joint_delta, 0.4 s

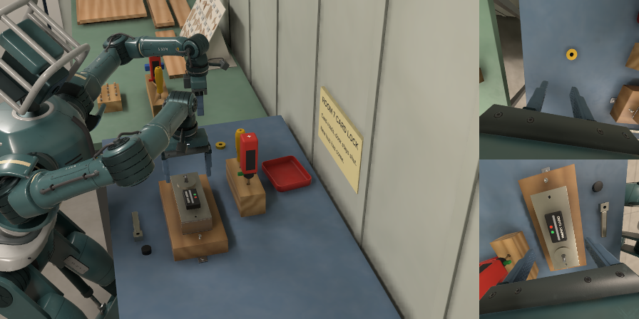R joints 117 13 -100 97 -65 83 -26, 394 15 997, 0 0 -100, -96 -28 0, 96. L joints 109 80 -95 109 -83 103 -142, 383 408 977, 0 1 -100, 15 -99 -1, 44. Torso joints 322. Base. Camera 621 -1318 1932, -6 83 -55, 100 5 -2

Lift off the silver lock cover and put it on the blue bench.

R496497496501495496502500 B500500500
